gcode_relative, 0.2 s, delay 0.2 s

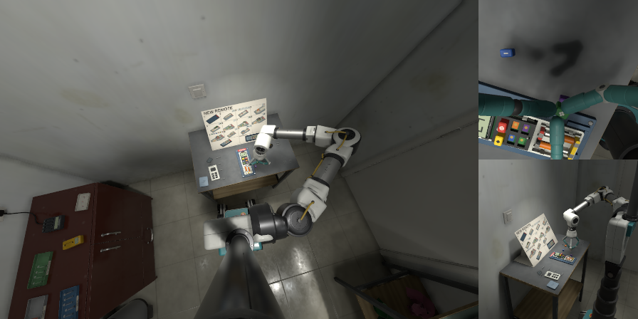R 400 -184 41, -1 0 -100, -100 8 1, 8, tips 0 -9 166, 10 4 167, -10 5 167. Base. Camera 47 -17 1072, 36 -4 -93, -14 -99 0

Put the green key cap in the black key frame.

G91 G1 X3.3 Y17.7 Z-0.1 A0.0 B0.2 C19.6 S4.3
